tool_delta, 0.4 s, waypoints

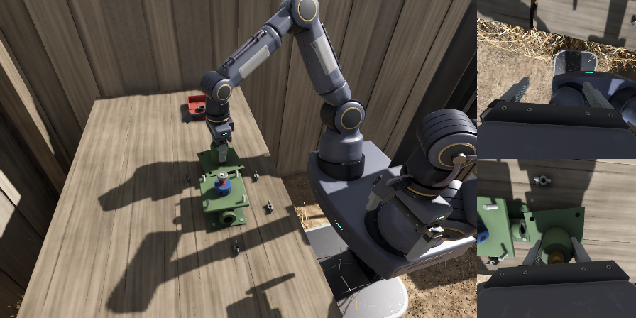R -58 567 675, 0 100 -1, -36 1 93, 56. L 308 468 322, 0 100 0, -29 0 96, 110. Base. Camera 641, 0 66 75, 100 0 0

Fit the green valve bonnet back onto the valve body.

R509466416499500505484 L500500500500500500500 B500500500
